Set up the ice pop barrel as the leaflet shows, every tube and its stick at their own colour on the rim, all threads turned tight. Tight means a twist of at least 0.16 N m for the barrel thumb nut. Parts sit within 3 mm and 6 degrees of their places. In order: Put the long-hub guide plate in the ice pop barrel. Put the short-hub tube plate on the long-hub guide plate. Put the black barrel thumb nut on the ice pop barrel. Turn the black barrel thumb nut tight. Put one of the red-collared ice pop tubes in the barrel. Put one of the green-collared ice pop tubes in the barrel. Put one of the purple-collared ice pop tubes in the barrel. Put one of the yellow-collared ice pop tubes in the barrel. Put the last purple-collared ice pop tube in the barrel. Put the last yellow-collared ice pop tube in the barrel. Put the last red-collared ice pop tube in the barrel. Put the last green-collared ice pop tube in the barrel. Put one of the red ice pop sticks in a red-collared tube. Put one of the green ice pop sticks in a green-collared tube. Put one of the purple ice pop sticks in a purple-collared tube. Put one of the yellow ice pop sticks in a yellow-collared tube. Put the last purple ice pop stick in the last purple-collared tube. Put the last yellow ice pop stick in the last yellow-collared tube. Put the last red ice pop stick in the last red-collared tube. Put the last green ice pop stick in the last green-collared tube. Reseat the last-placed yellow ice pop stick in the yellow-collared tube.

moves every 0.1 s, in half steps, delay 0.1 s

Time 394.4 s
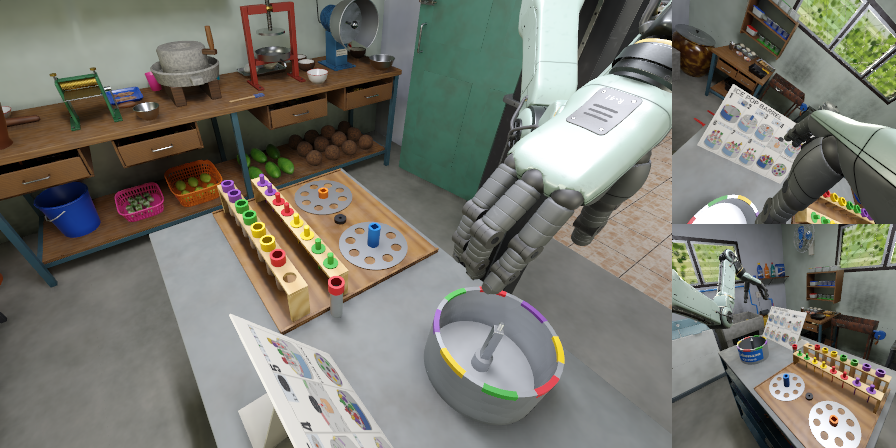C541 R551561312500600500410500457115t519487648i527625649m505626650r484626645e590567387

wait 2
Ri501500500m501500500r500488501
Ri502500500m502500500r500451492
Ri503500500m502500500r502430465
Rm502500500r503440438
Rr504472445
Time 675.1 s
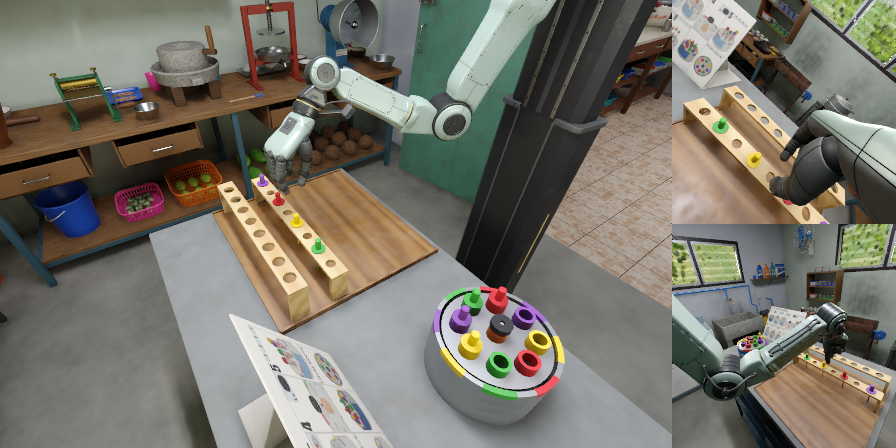C541 R470616427501600499428500430016t519532649i520581650m508553590r487548579e568588462

R436510579500504502500
R434510579500504502500
R434510579502504502500
R441512571502504502500
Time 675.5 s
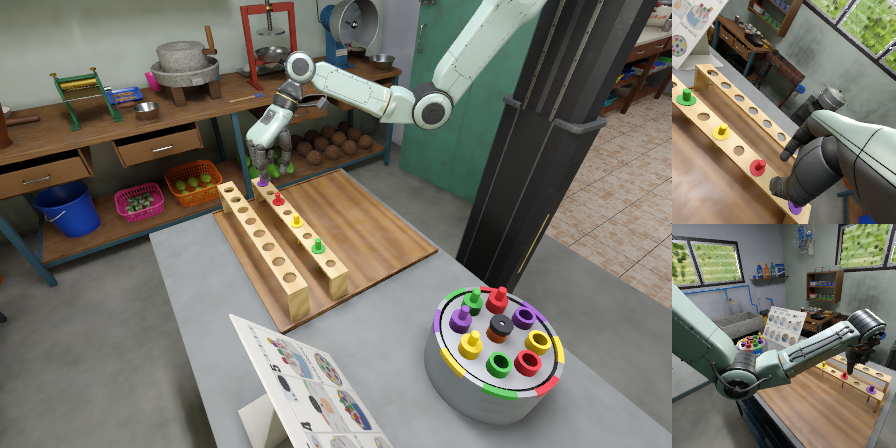C541 R455619445501600499426500432016t519532649i520581650m508553590r487548579e557583468

R448518562502504502500
R467520541
R487518515
R498512502
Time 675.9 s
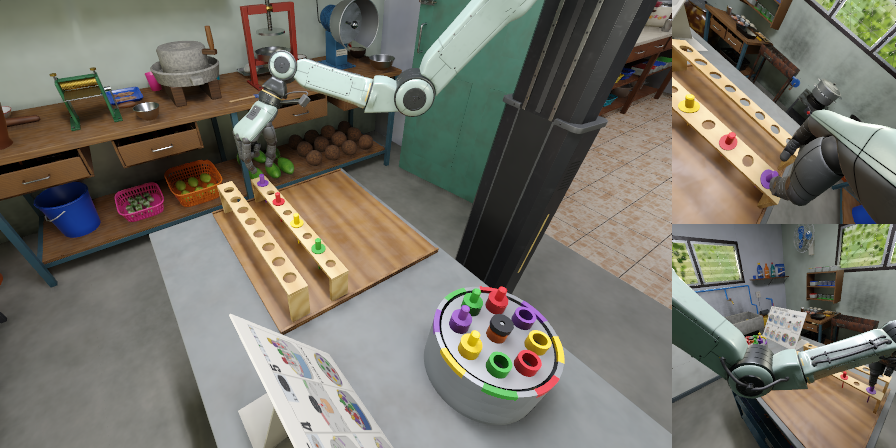C541 R445623459501600500425500434016t519532649i520581650m508553590r487548579e548577473

hold
hold
hold
R500514498t500501500i500497500
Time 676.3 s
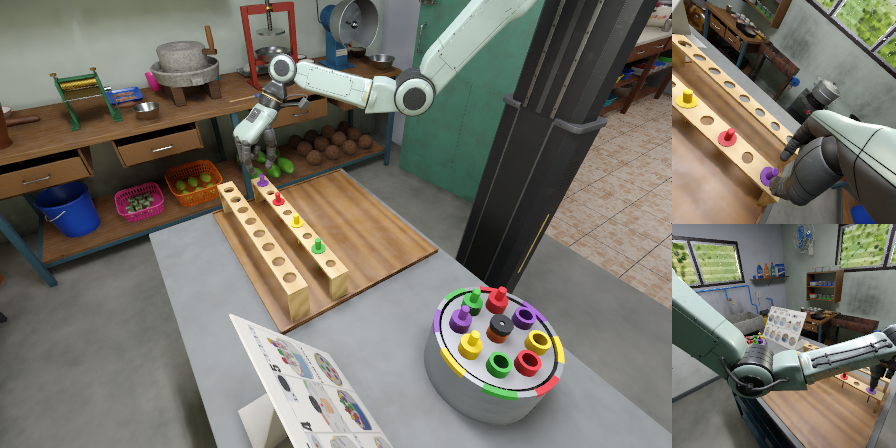C541 R444624459500600500425500434016t519532649i520581650m508553590r487548579e548577473

R500526498t500505500i500494500
R502526498t500506500i501493500
R502520500t500505500i501493500
R500514500t500505500i501493500
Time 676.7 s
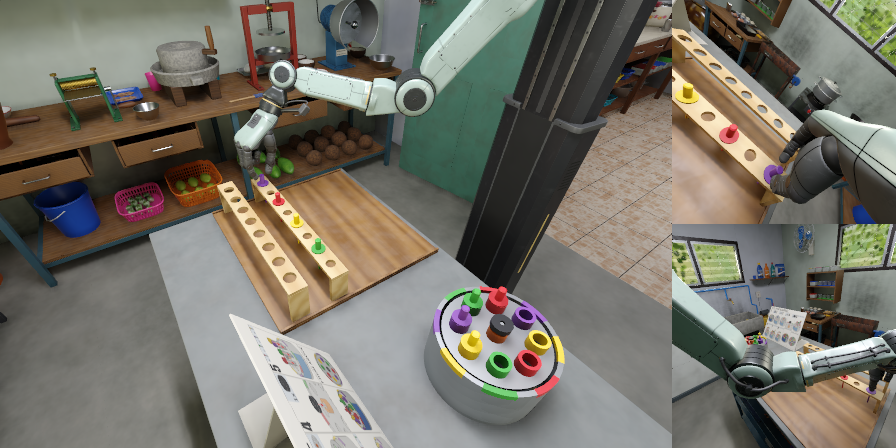C541 R444628459500600500425500434010t519536649i521576651m508553590r487548579e549578473

R500508500t500505500i501493500
Rt500505500i501493500
R500502500t500503500i500498500
Rt501504499i501494498m500500499
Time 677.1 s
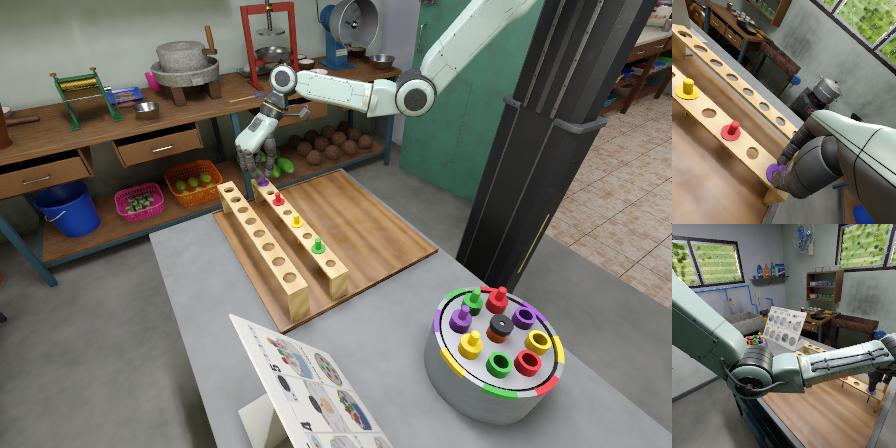C541 R444630459500600500425500434002t519540649i522570651m508553590r487548579e549578473

Rt501508497i502490496m500500496r500501497
R500498500t501510496i502488495r500500496
R500484500m500500496
R500466500i501490497m500500496r500500497
